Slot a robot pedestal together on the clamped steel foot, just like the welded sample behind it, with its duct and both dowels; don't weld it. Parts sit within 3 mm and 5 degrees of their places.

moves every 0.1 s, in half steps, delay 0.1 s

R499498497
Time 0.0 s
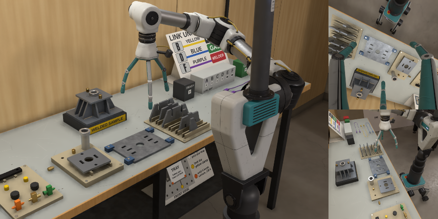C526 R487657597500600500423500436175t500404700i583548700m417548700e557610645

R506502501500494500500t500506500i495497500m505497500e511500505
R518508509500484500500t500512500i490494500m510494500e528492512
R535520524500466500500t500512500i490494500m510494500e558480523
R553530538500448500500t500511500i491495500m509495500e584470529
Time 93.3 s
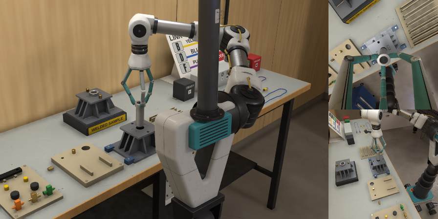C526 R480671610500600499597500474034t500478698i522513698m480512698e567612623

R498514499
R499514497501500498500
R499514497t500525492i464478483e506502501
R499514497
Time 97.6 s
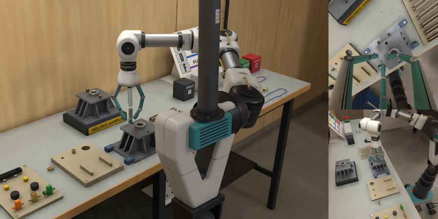C526 R468686606502600499592498460023t500480698i515508697m486508697e557616624

R362496444502550501500t500514496i484491495m515491495
R362498444501550503500t500501500i498499500m501499500
R362500444501552503500t500494503i508505504m492505504e372492456
R362502444503552504500
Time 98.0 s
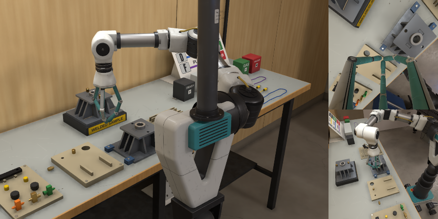C526 R447685598502600499578498437012t500485697i509505696m490505696e535614620

R366516446503550504500m495503502
R374536448503546504500
R395564456501538503500
R424590468501528503500
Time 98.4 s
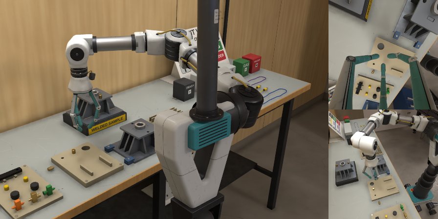C526 R426689590501600500559499419029t500479700i518511700m482510700e515614612

R454594479501518503500
R479582489
R492558494
hold
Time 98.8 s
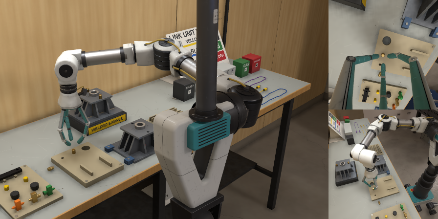C526 R419704588500600500550500413029t500479700i518511700m482510700e505622607

hold
hold
hold
hold
hold
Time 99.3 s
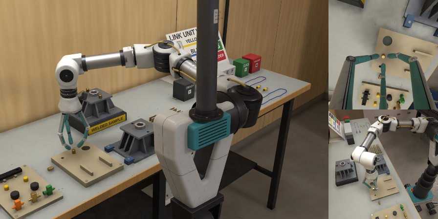C526 R418705588499600500550500413029t500479700i518511700m482510700e505623607

hold
R500504496501500498500
R500512496
R500516496
R501518498
R501522498
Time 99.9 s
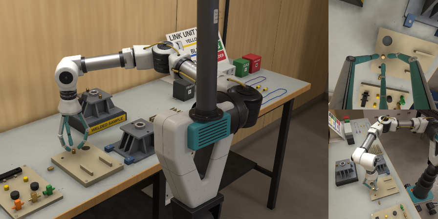C526 R418707587500600500550500413029t500479700i518511700m482510700e505624607

R501526498t500503500i497498500m503498500
R501524498t500509500i492495500m508495500
Rt500502499i497498499m503498499
Rt500508497i489494496m511494496
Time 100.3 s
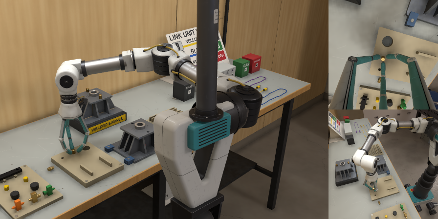C526 R419711587500600500550500413017t500485700i513508700m487507700e505626607

Rt500504500i496498500m504498500
Rt500502501m502499501
Rt500501499i496497498m504498498
R499500497t500509496i486491493m514492493
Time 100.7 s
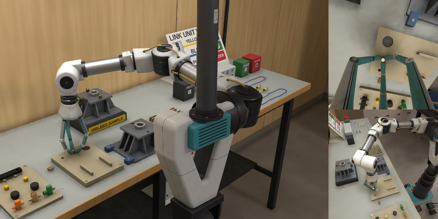C526 R419712587500600500550500413012t500487699i510506700m490506700e505626607

Rt500516493i478487489m521488489
Rm520489491
R500496496
R500490496
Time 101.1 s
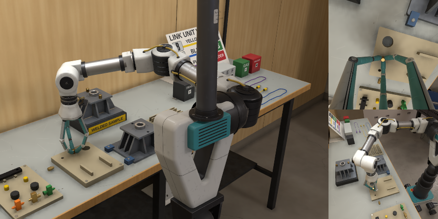C526 R419712587500600500550500413008t500488697i509505698m492505698e505626607

R500482496
R501476498
R501474498
R501480498
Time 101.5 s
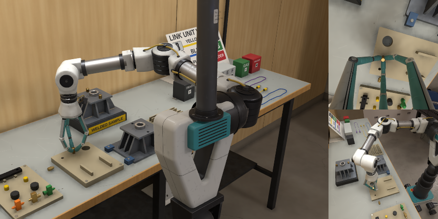C526 R419710587500600500550500413008t500488697i509505698m492505698e505625607

hold
hold
hold
hold
R499480497
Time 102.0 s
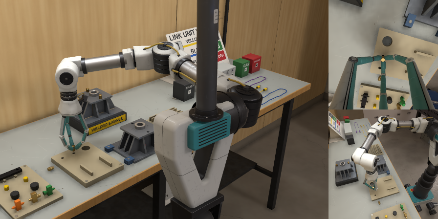C526 R419708587500600500550500413008t500488697i509505698m492505698e505624607

R499462497
R502430496
R508406497500502500500
R530394502500510500500
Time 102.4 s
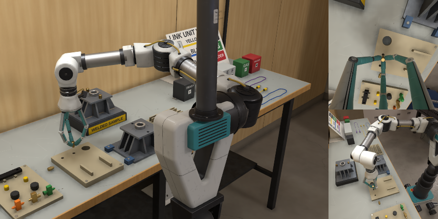C526 R419700587500600500550500413008t500488697i509505698m492505698e506620607

R558396509500518500500
R588418515500528500500
R612444523500536500500
R627470524498540499500e616470550
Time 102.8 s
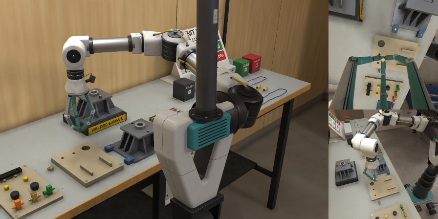C526 R427687589500600500541501409008t500488697i509505698m492505698e513614610

R635486525498542499500t500514495i479487489m518488491e623482549
R637494526499544497500e628488544
R638496525499544497500e632496540
R635498525499544497500e630500532
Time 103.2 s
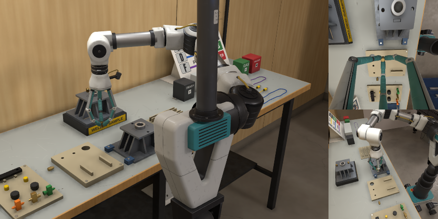C526 R451685594499600500516500401008t500488697i508505698m492504698e537610620

R636498524498544499500e635504525
R635500525498544499500e639506518
R633502525498544499500
R628510522499542497500
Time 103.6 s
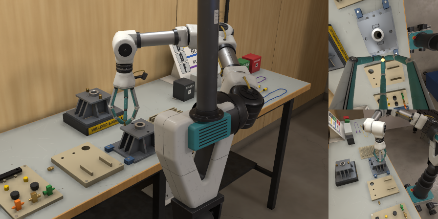C526 R469685598499600500496500400008t500488697i508505698m492504698e553610622

R615518520499538497500
R585526514499528497500
R553530506501518498500
R526524502
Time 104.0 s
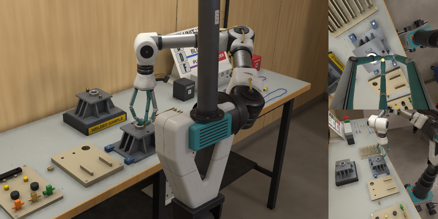C526 R487689602499600499476499403008t500488697i508505698m492504698e574613623

hold
hold
hold
hold
Ri480486490m519489492
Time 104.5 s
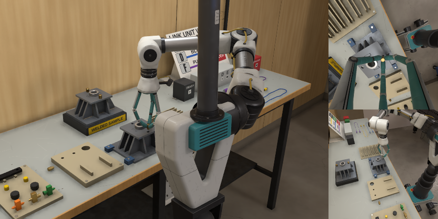C526 R489691602500600500474500403008t500488697i508505698m492504698e575614623

hold
hold
R497502496497500501500
R496508498
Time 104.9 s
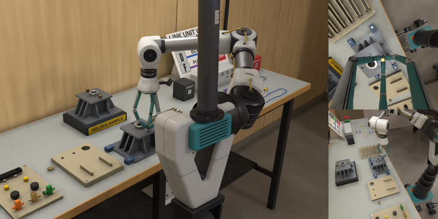C526 R489691602500600500474500403008t500488698i509505698m492504698e575614623

R496514498
R499516497
R499518497
R500516496
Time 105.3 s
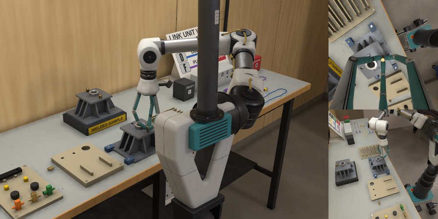C526 R488693602499600498474498403008t500488698i509505698m492504698e575615623

R499512497
hold
hold
hold
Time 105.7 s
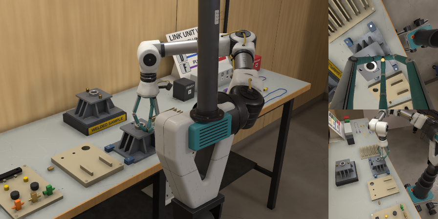C526 R488695602500600498474498403008t500488697i509505698m492504698e575616624

Rt500511497i485490493m514492494
R499496497t500504499i495496498m505497498
Rt500499500i501500500m499500500
R499494497i501501500m499501500
R499486497t500499500i501501500m499501500
